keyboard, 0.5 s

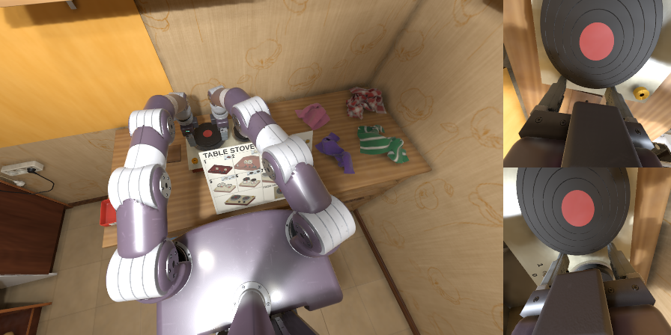R -135 733 594, -5 100 8, -24 -9 97, 75. L -281 735 558, -5 100 4, 24 5 -97, 75. Base. Camera 829, 0 88 47, 100 0 0

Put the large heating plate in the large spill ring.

R> d1 f17 x1 L> f18 s1 x1
